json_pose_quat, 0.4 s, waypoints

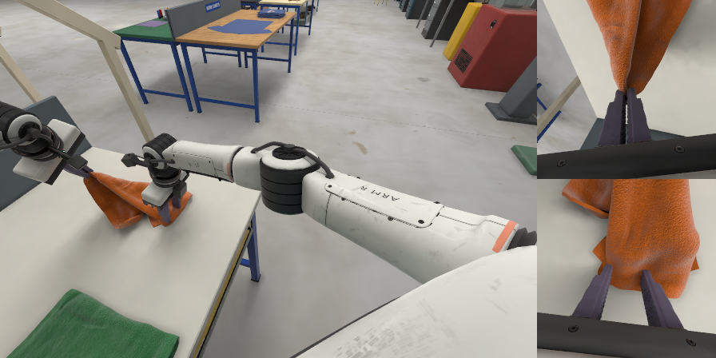R 619 75 821, 18 21 -96, 75 -66 0, 43. L 740 248 949, 52 8 -85, -70 61 -37, 4. Base. Head -24 46. Camera 144 -33 1362, 64 -29 -72, -41 -91 0
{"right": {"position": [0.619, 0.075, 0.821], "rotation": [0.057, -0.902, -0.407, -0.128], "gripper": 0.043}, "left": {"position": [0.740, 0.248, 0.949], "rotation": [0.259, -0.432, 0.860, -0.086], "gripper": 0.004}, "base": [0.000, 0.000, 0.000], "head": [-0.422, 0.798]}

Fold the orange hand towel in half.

{"right": {"position": [0.620, 0.077, 0.817], "gripper": 0.038}, "left": {"position": [0.740, 0.249, 0.950], "rotation": [0.259, -0.432, 0.859, -0.087], "gripper": 0.000}}
